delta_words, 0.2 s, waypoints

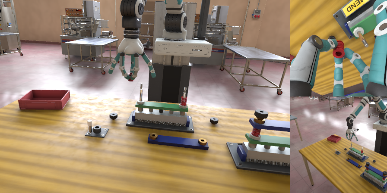R -49 221 794, 0 100 0, -13 0 -99, 18, tips 0 -17 146, 90 -29 145, 10 14 146, -9 13 146, -95 -31 143. Camera 411, 2 37 93, 100 -4 0

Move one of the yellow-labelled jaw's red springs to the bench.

R left 24 down 40 away 25 tipaway 0 close 15t500507497i499500500m496495497r505493497l501501501
